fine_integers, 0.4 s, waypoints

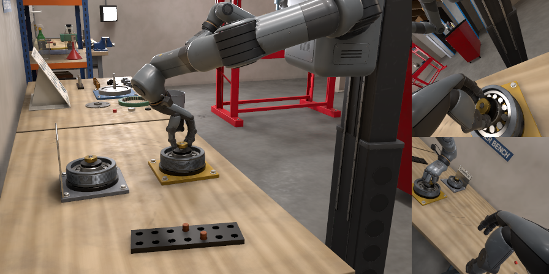R 356 -468 266, 0 0 -100, 95 33 0, 71, tips 17 3 124, 28 90 125, 6 90 125, -13 40 67. L 463 -47 93, 0 1 -100, 83 56 0, 36, tips 17 -20 124, 26 -72 125, 6 -73 125, -13 -40 67. Camera 574 1158 492, -15 -94 -30, -99 15 0
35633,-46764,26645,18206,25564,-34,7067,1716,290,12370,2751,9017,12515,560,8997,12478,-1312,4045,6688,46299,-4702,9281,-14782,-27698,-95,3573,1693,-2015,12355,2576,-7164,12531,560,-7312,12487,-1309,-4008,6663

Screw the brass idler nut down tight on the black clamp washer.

35631,-46752,26685,18205,25561,-77,7059,1727,265,12358,2753,9046,12444,560,8987,12480,-1333,4035,6647,46228,-4667,9249,-5033,-30961,32,2472,1685,-2412,12359,2508,-6802,12519,560,-6366,12487,-1315,-4030,6618
